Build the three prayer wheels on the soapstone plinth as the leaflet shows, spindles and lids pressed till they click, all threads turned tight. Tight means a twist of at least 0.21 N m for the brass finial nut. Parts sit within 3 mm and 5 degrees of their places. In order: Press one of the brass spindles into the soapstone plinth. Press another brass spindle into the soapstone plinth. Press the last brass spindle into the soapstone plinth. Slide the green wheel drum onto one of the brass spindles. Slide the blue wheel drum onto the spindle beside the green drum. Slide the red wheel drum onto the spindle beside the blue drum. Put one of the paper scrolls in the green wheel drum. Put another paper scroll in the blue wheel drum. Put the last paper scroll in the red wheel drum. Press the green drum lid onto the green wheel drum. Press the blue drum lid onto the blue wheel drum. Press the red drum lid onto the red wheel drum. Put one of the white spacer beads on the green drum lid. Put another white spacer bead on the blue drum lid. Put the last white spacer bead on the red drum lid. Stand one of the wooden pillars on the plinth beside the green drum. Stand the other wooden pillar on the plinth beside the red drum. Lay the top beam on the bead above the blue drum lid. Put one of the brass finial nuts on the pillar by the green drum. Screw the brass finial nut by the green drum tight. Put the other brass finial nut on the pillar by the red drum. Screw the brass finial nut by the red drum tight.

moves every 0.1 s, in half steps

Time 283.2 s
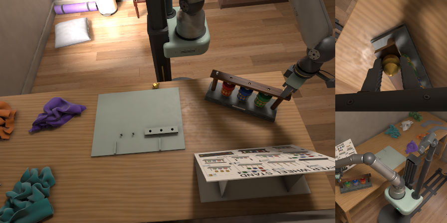C562 R608670358500600500422500438027e566566424

R502502498502604500500
R502502498500604500500
R502502498500604500500
R502502498500604500500
R502502498500604500500
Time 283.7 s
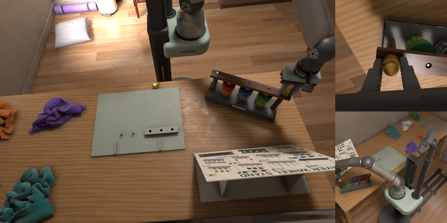C562 R608670358500600500405500531027e573568429

R502502498500604500500
R500502498500604500500
R500502498500604500500
R500502498500604500500
R500502500500604500500
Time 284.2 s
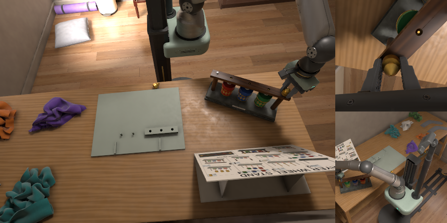C562 R608670358501600500474500597027e580571434

R500502500502604500500
R500502500502604500500
R500502500502604500500
R500502500502604500500
R500502500502604500500
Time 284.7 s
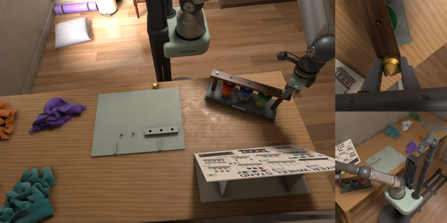C562 R608670358501600500567500575027e587576439

R500502500502604500500
R500502500502584500500
R500502500502544500500
hold
hold
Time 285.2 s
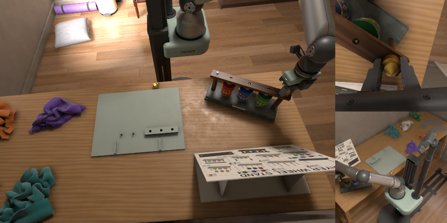C562 R608670358501600500597499525027e591580441

R500502500500500500510
R500502500500500500509
hold
R500500500
R500500500500494500500
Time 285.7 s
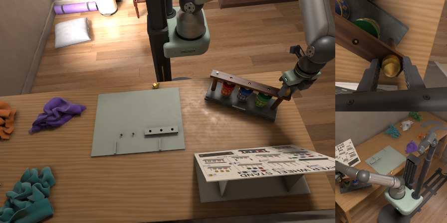C562 R608671358501600500597499525036e591581441

R500500500500460500500
R500500500500420500500
R500500500500400500500
R500498500500396500500
R500498500500396500500
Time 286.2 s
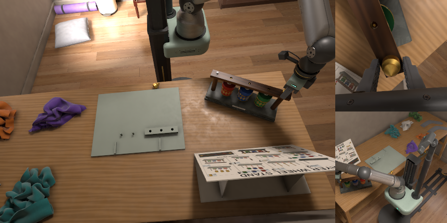C562 R608671358500600500558500582036e586576438

R500500500498396498500
R500500500500396498500
R500500500500396500500
R500500500498396500500
R500500502498396500500
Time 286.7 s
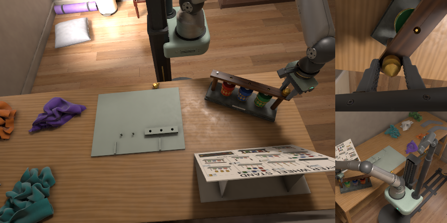C562 R608671358501600500463501593036e578571433

R500498500500396500500
R500500498500396500500
R500500500500396500500
R500500502500396500500
R500500500500396500500
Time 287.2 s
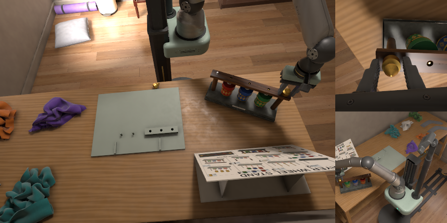C562 R608671358501600500402501520036e571568428

R500500498500396500500
R500500500498396500500
R500500500498396500500
R500500500500396500500
R500500500500396500500
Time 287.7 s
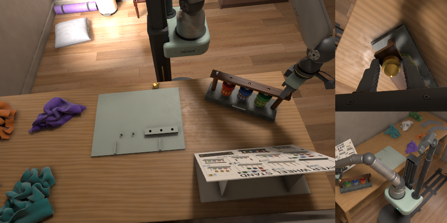C562 R608671358501600500430500429036e565566423

R500498500500396500500
R500498500500396500500
R500502500500396500500
R500502500498396500500
R500500500498398500500
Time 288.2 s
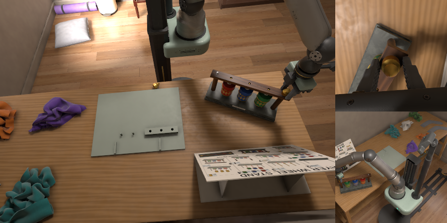C562 R608671358500600500522500402036e558566418

R500500500500398500500
R500500500500396500500
R500500500500396500500
R500500500500396500500
R500500500500396500500
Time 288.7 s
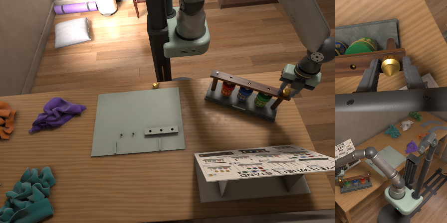C562 R608671358500600500593500465036e552567413

R500500500500396500500
R500500500498396498500
R500500500500396498500
R500500500500402500500
R500500498500436500500
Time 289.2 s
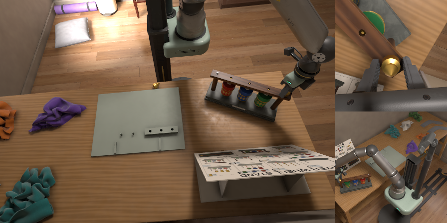C562 R608671358501600500582499558036e546568408

R500500500500476500500
hold
R500500500500500500478
hold
hold
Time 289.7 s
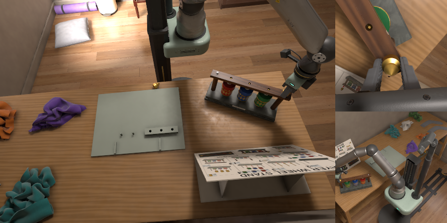C562 R608671358501600500575500566027e545569407

hold
R500500500500506500500
R500500500500540500500
R500500500500580500500
R500500502500600500500
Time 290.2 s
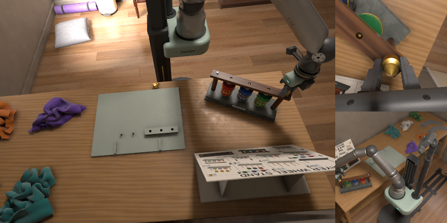C562 R608671358500600500595500531027e547568409

R500500502500604500500
R500500502502602500500
R500500502502602500500
R502500502500604500500
R502500502500604500500
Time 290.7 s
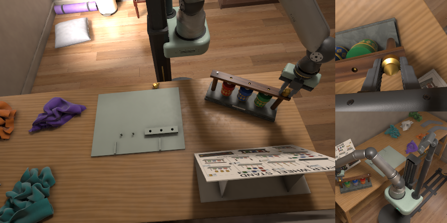C562 R608671358500600500579500438027e554566414

R502500502500602500500
R502500502502602500500
R502500500502602500500
R502500500502602500500
R504500500500604500500
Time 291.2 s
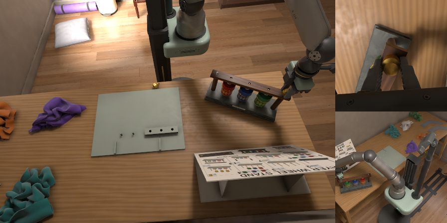C562 R608671358500600500493500400027e560566419

R504500500500604500500
R504500500500602500500
R504500500500602500500
R504500498500604500500
R502500498500604498500
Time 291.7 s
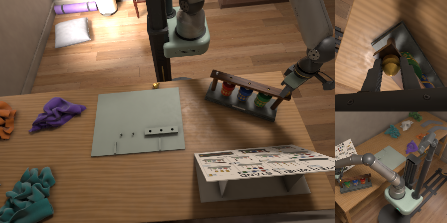C562 R608671358500600500413500451027e566567424

R502500498500604498500
R502500498500604500500
R502502498500602500500
R502502498500602500500
R502502498500604500500
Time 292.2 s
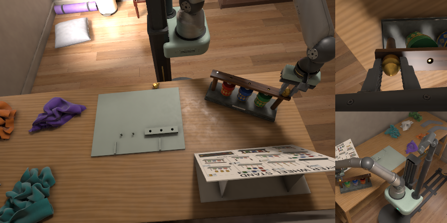C562 R608671358500600500411500545027e573568429

R500502498500604500500
R500502498500602500500
R500502498500604500500
R500502498500604500500
R500502498500600500500
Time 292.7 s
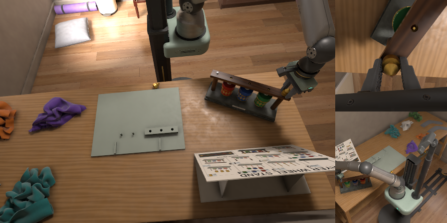C562 R608671358501600500488500599027e580572434

R500502500500586500500
R500502500502570500500
R500502500502562500500
R500502500500560500500
R500502500500560500500
